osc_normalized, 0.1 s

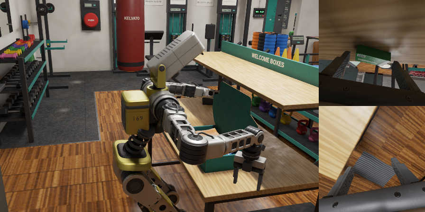R 305 -424 80, 0 0 -100, 70 -71 0, 80. L 722 270 29, 59 -29 -75, 44 90 0, 91. Base. Camera -286 -1321 750, 23 91 -33, 97 -24 2

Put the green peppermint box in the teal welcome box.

[0.000, 0.000, 0.000, 0.000, 0.000, 0.000, -0.46, 0.012, -0.007, -0.021, 0.000, 0.000, 0.000, -0.65, 0.000, 0.000, 0.000]
